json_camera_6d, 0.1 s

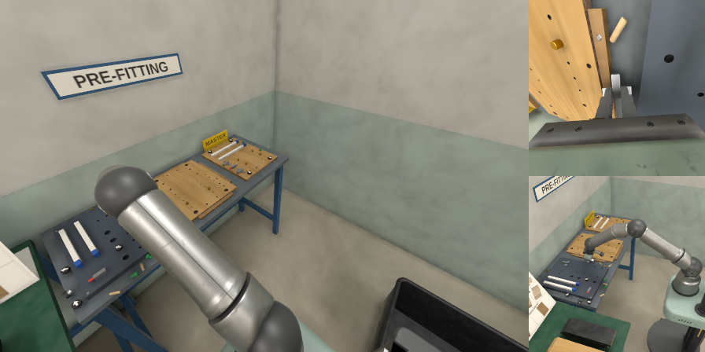R -463 134 880, 1 41 91, -56 76 -34, 13. Base. Camera 673, 0 -77 -63
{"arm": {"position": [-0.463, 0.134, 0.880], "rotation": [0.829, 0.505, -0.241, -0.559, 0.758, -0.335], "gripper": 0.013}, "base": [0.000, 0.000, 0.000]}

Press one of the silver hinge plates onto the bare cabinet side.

{"arm": {"position": [-0.462, 0.134, 0.880], "rotation": [0.829, 0.505, -0.240, -0.559, 0.758, -0.335], "gripper": 0.000}, "base": [0.000, 0.000, 0.000]}
